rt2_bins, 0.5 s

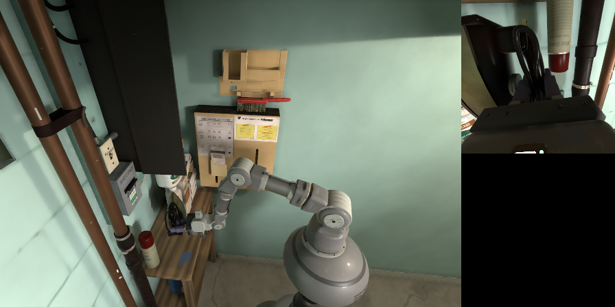R 562 420 1046, 59 79 -16, -81 58 -11, 27. Camera -199 672 1973, 65 -52 -55, -62 -78 0

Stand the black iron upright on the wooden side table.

0 178 169 75 128 129 126 255
